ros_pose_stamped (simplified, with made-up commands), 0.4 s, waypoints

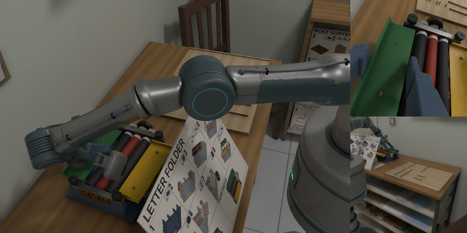R 693 183 89, -5 -71 -70, -100 5 2, 68. Base. Camera 228 761 816, 29 -70 -65, -93 -36 -3
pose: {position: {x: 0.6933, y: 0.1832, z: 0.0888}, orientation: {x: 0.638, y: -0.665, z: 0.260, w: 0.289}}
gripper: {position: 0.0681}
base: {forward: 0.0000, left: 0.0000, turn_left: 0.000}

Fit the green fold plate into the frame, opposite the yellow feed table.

pose: {position: {x: 0.6930, y: 0.1836, z: 0.0873}, orientation: {x: 0.639, y: -0.665, z: 0.257, w: 0.287}}
gripper: {position: 0.0832}
base: {forward: 0.0000, left: 0.0001, turn_left: 0.000}
